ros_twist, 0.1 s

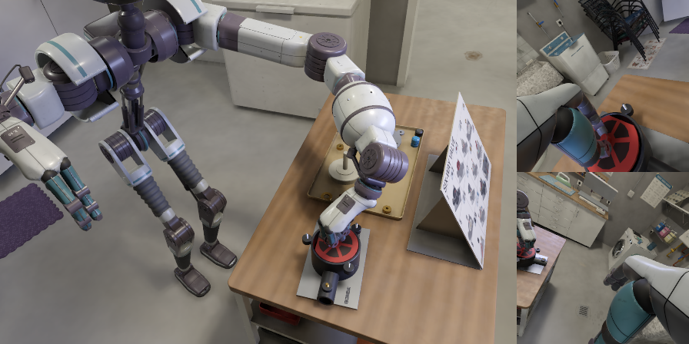R 496 -455 1293, 0 0 -100, 100 0 0, 119, tips 21 -14 152, 30 130 154, 6 130 155. L 798 -23 917, -2 2 -100, 27 96 1, 0, tips 21 -43 153, 24 -73 154, 9 -55 79. Base. Camera 1124 -569 1795, -52 49 -69, 76 64 -12

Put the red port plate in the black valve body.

right_twist: {linear: {x: 0.000, y: 0.000, z: 0.000}, angular: {x: 0.00, y: 0.00, z: 0.00}}
right_gripper: {position: 0.119}
right_thumb: {thumb_x: 0.000, thumb_y: 0.000, thumb_z: 0.000}
right_index: {index_x: 0.000, index_y: 0.000, index_z: 0.000}
right_middle: {middle_x: 0.000, middle_y: 0.000, middle_z: 0.000}
left_twist: {linear: {x: 0.009, y: 0.000, z: -0.087}, angular: {x: 0.00, y: 0.00, z: 0.00}}
left_gripper: {position: 0.000}
left_thumb: {thumb_x: 0.000, thumb_y: 0.000, thumb_z: 0.000}
left_index: {index_x: 0.000, index_y: 0.000, index_z: 0.000}
left_middle: {middle_x: 0.000, middle_y: 0.000, middle_z: 0.000}
cmd_vel: {linear: {x: 0.000, y: 0.000}, angular: {z: 0.00}}
